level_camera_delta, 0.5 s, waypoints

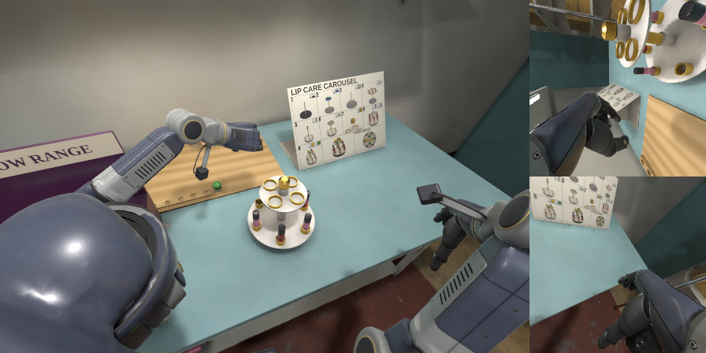R 346 408 224, 0 100 0, 56 0 83, 96, tips 15 -12 123, 21 106 124, 4 106 125, -13 107 122, -28 104 102. L -46 429 546, 7 71 70, -100 1 9, 16, tips 15 -25 125, 15 -69 125, 6 -43 74, -10 -40 66, -21 -39 59. Base. Head 34 45. Camera 609, 0 71 70, 100 0 0

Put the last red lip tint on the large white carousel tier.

R500500500t500500500 L409535652500434500499t500500500i500500500m500500500r500500500l500500500 B500500500 E500500
